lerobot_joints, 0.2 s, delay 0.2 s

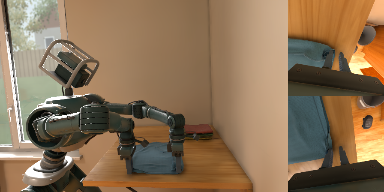R joints 105 34 -112 126 -88 68 -90, 332 -86 22, 0 7 -100, -1 -100 -7, 20. L joints 89 -10 -93 43 93 -84 -127, 549 -82 28, 1 -5 -100, 1 -100 5, 20. Torso joints 264. Base. Camera 559 -988 451, -16 98 -11, 99 15 -6
{"right_j1.pos": 105.0, "right_j2.pos": 33.7, "right_j3.pos": -111.8, "right_j4.pos": 126.4, "right_j5.pos": -87.8, "right_j6.pos": 68.0, "right_j7.pos": -89.5, "right_grip.pos": 18, "left_j1.pos": 88.6, "left_j2.pos": -9.8, "left_j3.pos": -93.2, "left_j4.pos": 43.4, "left_j5.pos": 92.8, "left_j6.pos": -84.3, "left_j7.pos": -126.6, "left_grip.pos": 18, "t1.pos": 264.0, "forward.pos": 0.0, "left.pos": 0.0, "turn_left.pos": 0.0}

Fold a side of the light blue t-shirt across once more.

{"right_j1.pos": 107.9, "right_j2.pos": 35.2, "right_j3.pos": -113.4, "right_j4.pos": 127.3, "right_j5.pos": -85.8, "right_j6.pos": 71.3, "right_j7.pos": -87.3, "right_grip.pos": 18, "left_j1.pos": 87.3, "left_j2.pos": -9.1, "left_j3.pos": -90.5, "left_j4.pos": 44.5, "left_j5.pos": 93.3, "left_j6.pos": -80.1, "left_j7.pos": -126.4, "left_grip.pos": 18, "t1.pos": 265.4, "forward.pos": 0.0, "left.pos": 0.1, "turn_left.pos": 0.0}
